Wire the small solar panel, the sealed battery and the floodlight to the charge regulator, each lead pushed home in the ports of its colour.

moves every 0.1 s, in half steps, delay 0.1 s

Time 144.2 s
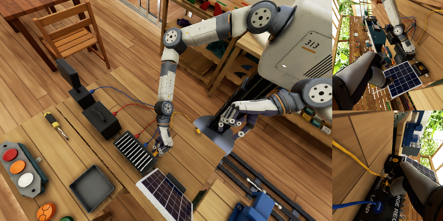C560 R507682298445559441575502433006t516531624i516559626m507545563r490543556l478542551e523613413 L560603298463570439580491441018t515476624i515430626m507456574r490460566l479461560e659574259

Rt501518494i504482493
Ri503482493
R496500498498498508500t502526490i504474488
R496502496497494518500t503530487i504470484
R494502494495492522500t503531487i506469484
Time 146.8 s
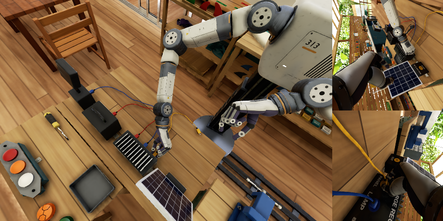C560 R505681296443554438577511437004t519533624i515559625m507545563r490543556l478542551e523613411 L560603298463570439580491441018t515476624i515430626m507456574r490460566l479461560e659574259

R498502502t500497500i500503500
R510492512t501495500i500504499
R529478527500498498500t499490500i500509499m500499505r500498504l500499504
R550464544500486496500t498493500m500499504r500499503l500499503
R566458555504474492500t497496500i500505500m500499508r500498507l501498506
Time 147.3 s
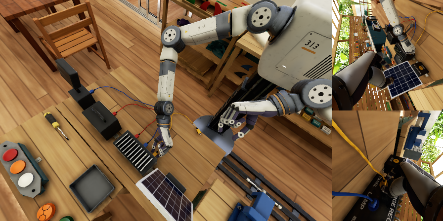C560 R507680299443554438577511438013t519527624i515565625m507545564r490542557l478541551e520608413 L560603297463570439580491441018t515476624i515430626m507456574r490460566l479461560e659574259

R579460561506464492500m500500506l501499503
R585462561506462492500m500500506r500500504
R590474558506460492500t499500500r500500502l500500502
R590482556506460492500r500500502
R592492556506460492500m499500501
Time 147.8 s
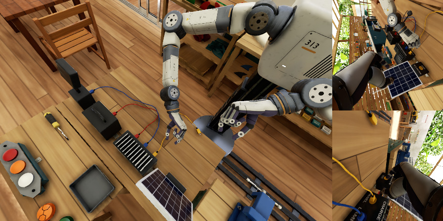C560 R527671313465560428592507462019t516523624i515570625m507544573r490541564l478540557e522601428 L560603298463570439580491441018t515476624i515430626m507456574r490460566l479461560e659574259

R594500558508460492500r500500502l500500502
R594510558508462494500
R590520554508462494500l501500501
R582530549508464494500
R574538543510466496500
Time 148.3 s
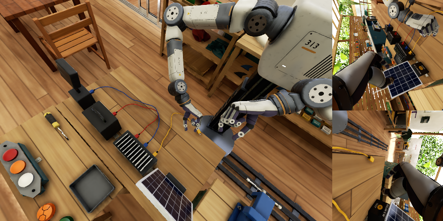C560 R551672328494565425600503495019t515523624i516570625m506544574r490541566l478539559e523597433 L560603298463570439580491441018t515476624i515430626m507456574r490460566l479461560e659574259

R553542532508472496500
R533542519506478498500
R514528509
R504512502502496500500
hold
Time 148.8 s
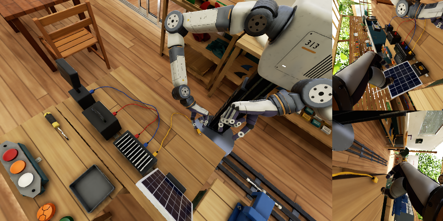C560 R564681335512569429599500517019t515523624i516570625m506544574r490541566l479539559e524603431 L560603298463570439580491441018t515476624i515430626m507456574r490460566l479461560e658574259

R500500500
hold
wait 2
R500516498500486500500
R500534496500472498500
R500544496500468498500
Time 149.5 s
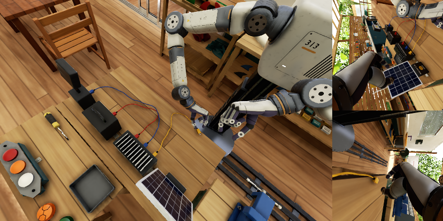C560 R564683335514570430598500520019t515523624i516570625m506544574r490541566l479539559e525605430 L560603298463570439580491441018t515476624i515430626m507456574r490460566l479461560e658574259

R500540498502474500500t500504500i500496500
R500532498502486500500
R500526500t500504500
R500516502t500504500i500496500
hold
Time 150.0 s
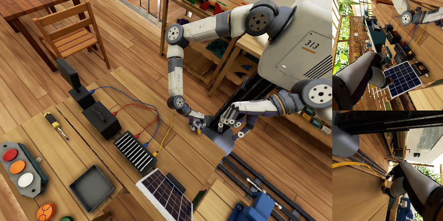C560 R565692335527570434593499537013t515527624i516567625m506544574r490541566l479539559e527614423 L560603298463570439580491441018t515476624i515430626m507456574r490460566l479461560e658574259

Rt500503500i500496500
Rt500503500i500496500
Rt500503500i500496500
Rt500504500i500495500
Rt500501500i500499500
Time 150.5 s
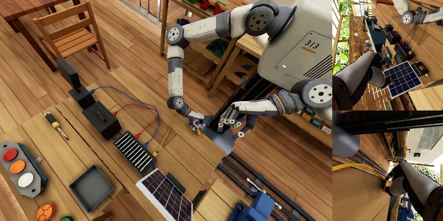C560 R565692335527570434593499537007t515531624i516562626m506544574r490541566l479539559e527614423 L560603298463570439580491441018t515476624i515430626m507456574r490460566l479461560e658574259

Rt501507498i501492497m500500499r500500499l500500499
Rt501514495i502486494m500500497r500500497l500500497
Rt502518493i503482493
Ri502484494m500500497r500500497
Rm500500497r500500497l501501498
Rm500500497l501501498
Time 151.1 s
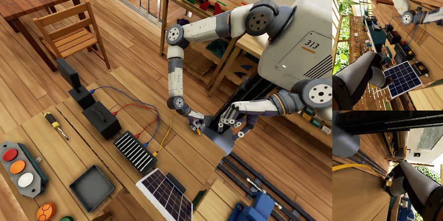C560 R565693335527570434593499537004t515533624i516560625m506544571r490541563l479539557e527614423 L560603298463570439580491441018t515476624i515430626m507456574r490460566l479461560e658574259

R500496498t501517495i503483494m500500497r500500497l501501498
R498476490500508500500m500500497r500500497l500500498
R493454478500516502500
R486448463500526500500m500500497r500501497l500500498
R480456449498534500500
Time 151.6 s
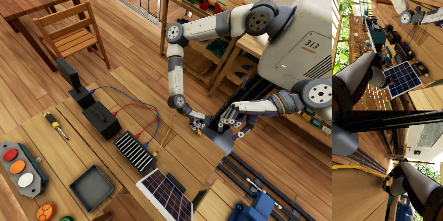C560 R564688333523570432595500532005t515533624i516560625m506544567r490541559l479540553e526611424 L560603298463570439580491441018t515476624i515430626m507456574r490460566l479461560e658574259

R476466439498538500500m500500497l500501498
R475472433500540500500
R475478431500540500500m500501498r499501499e501512484
R477484433500538500500
R475486431498538500500
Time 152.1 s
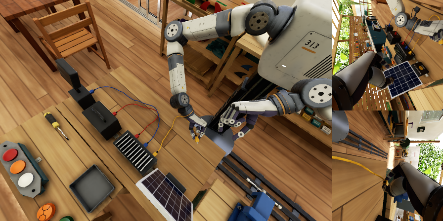C560 R557679316498570429600500497005t515533624i516560625m506545563r490542557l478541551e525611422 L560603298463570439580491441018t515476624i515430626m507456574r490460566l479461560e658574259

R473486431500540500500
R471486429500540502500
R473488429500540502500
R475490429500538500500
R475488429498538500500
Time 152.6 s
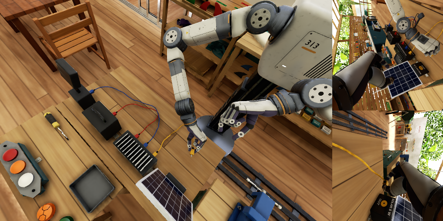C560 R549676298474570433593500464005t515533624i516560625m506545563r490542557l478541551e524614411 L560603298463570439580491441018t515476624i515430626m507456574r490460566l479461560e658574259

R473488429498540500500
R471492431500540500500
R470498439502538500500
R472500447500532500500
R477502465500520500500
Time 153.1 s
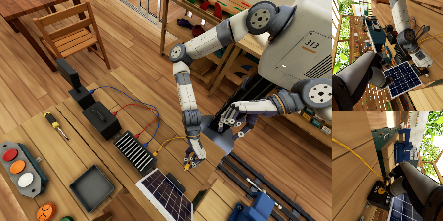C560 R543674283457570443579499439005t515533624i516560625m506545563r490542557l478541551e534628404 L560603298463570439580491441018t515476624i515430626m507456574r490460566l479461560e658574259

R483502481
R490500492
hold
hold
R500500500500500502500
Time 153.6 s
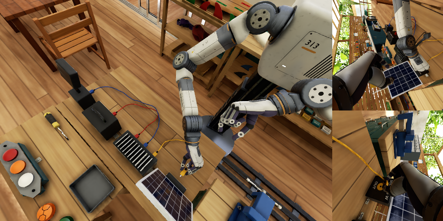C560 R539674277452570447574499432005t515533624i516560625m506545563r490542557l478541551e538632399 L560603298463570439580491441018t515476624i515430626m507456574r490460566l479461560e658574259

hold
hold
hold
R500514498
R500530496502500498500e502502492
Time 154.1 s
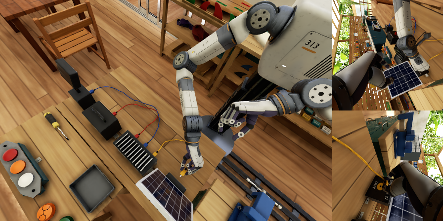C560 R539675277451569447573500432005t515533624i516560625m506545563r490542557l478541551e538633399 L560603298463570439580491441018t515476624i515430626m507456574r490460566l479461560e659574259

R500536496e502502490
R496528494502502500500e502502490
R494522492e504502488
R490514488
R487508486
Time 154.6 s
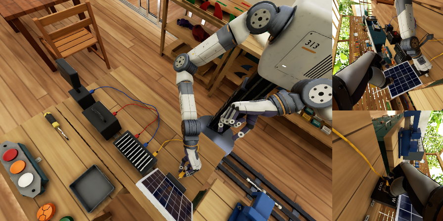C560 R538681276451570448573500432005t515533624i516560625m506545563r490542557l478541551e539633397 L560603298463570439580491441018t515476624i515430626m507456574r490460566l479461560e659574259

R490502488
R492500490
R494500492
R494500494496498504500
R494500496492496510500
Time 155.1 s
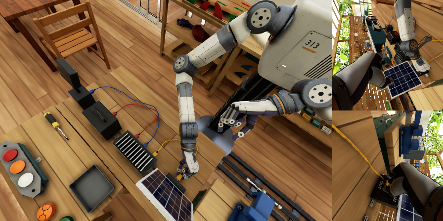C560 R536682273451570448573500432005t515533624i516560625m506545563r490542557l478541551e538632394 L560603298463570439580491441018t515476624i515430626m507456574r490460566l479461560e659573259

R494502498487496517500
R496504498483498519500
R496504498488500512500
hold
R498498496498500502500
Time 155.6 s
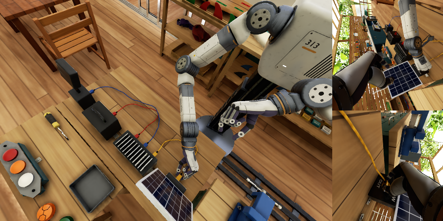C560 R535682273445559441574502433005t515533624i516560625m506545563r490542557l478541551e541635396 L560603298463570439580491441018t515476624i515430626m507456574r490460566l479461560e659573259

R498500498
hold
hold
hold
hold
R496500496498496512500
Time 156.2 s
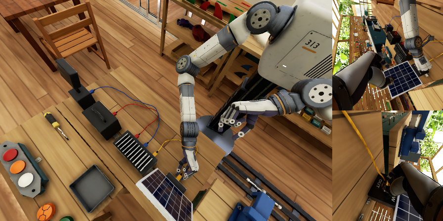C560 R535682273445558440574502433005t515533624i516560625m506545563r490542557l478541551e542635396 L560603298463570439580491441018t515476624i515430626m507456574r490460566l479461560e659573259

R494502496497492522500t503526489i504476489
R492502494495492522500t504530487i505472487r500501499
R490502492495494514500t504531486i505471486e508506498
R488500490498496508500e502502494
R486498491502498504500e492494488
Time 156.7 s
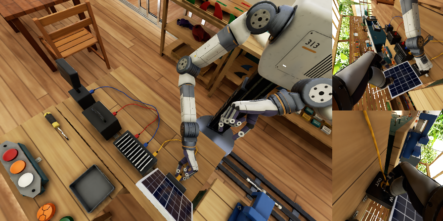C560 R534682272441549436577510437004t516534624i516560625m506545562r490543556l478541551e543636397 L560603298463570439580491441018t515476624i515430626m507456574r490460566l479461560e659573259

R486496491506498502500e481486485
R482496489508498500500e477482483
R479496487508500498500t502529487e475480481
R475496487506500498500e475480481
R475498485504500500500
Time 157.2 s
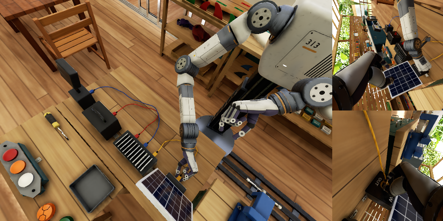C560 R533682271443553438578514439003t518535623i516561625m506545562r490543556l478541551e539633394 L560603298463570439580491441018t515476624i515430626m507456574r490460566l479461560e659574259

R473500483504500500500
R473502483
hold
R484504489496504498500
R492506494492508494500
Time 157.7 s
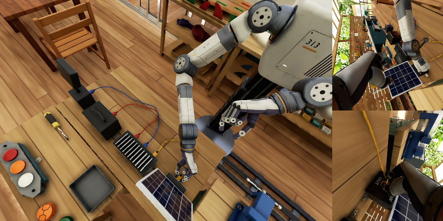C560 R533681270443555439579514440003t520535623i516561625m506545562r490543556l478541551e537632392 L560603298463570439580491441018t515476624i515430626m507456574r490460566l479461560e659574259

hold
R492504494
hold
hold
R496504498t500515495i503483494
R498504500t500501500i500500501
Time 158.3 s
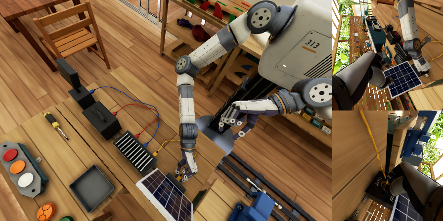C560 R533682271443554438577510437003t518535623i515561625m506545562r490543556l478541551e540634394 L560603298463570439580491441018t515476624i515430626m507456574r490460566l479461560e658574259

R498504500t500498500i500502500
R500502502t500496500i500504500
R510492512t500491500i500507499m500500502r500499502l500499502
R523478525t498491500i500507499m500497504r501497503l501497503
R536460539t498494501i500504500m500500505r500498506l501498505
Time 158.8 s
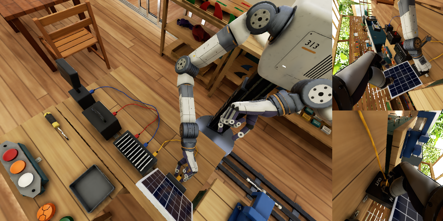C560 R535680273443554439577510437015t518527624i515569625m506544564r490542558l478540553e542635397 L560603297463570439580491441018t515476624i515430626m507456574r490460566l479461560e659574259

R546448548t498497501m500500506r500499504e516508553
R548438550m500500506e512504554
R546432550t499500500m500499506r500500502l500500502e510500550
R544432546t499500500r500500502e510498544
R538438541r500500502l500500502e507498536
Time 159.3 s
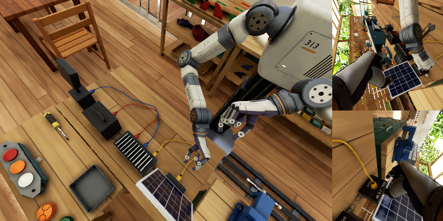C560 R546665286443554438577510437018t516524624i515570626m506543573r490540563l478539557e545636410 L560603298463570439580491441018t515476624i515430626m507456574r490460566l479461560e659574259

R531448533r500500502e505498526
R523458525r500500502l501500502e503498518
R515476513r500500502e500498510
hold
Rm500501501
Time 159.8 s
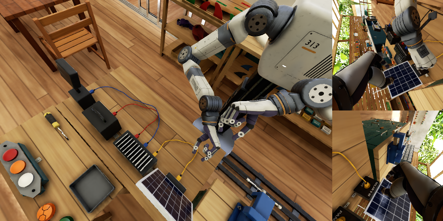C560 R552656291443554439577510437018t515524624i515570626m506543573r490541566l479539559e545636414 L560603298463570439580491441018t515476624i515430626m507456574r490460566l479461560e659574259

hold
hold
hold
hold
hold
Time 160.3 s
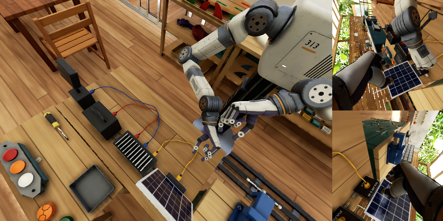C560 R552656291443554439577510437019t515524624i515570626m506544574r490541566l479539560e545636414 L560603298463570439580491441018t515476624i515430626m507456574r490460566l479461560e659574259

hold
hold
hold
hold
hold
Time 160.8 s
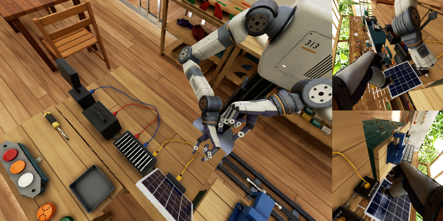C560 R552656291443554439577510437019t515524624i515570626m506544574r490541566l479539560e545636414 L560603298463570439580491441018t515476624i515430626m507456574r490460566l479461560e658574259

done
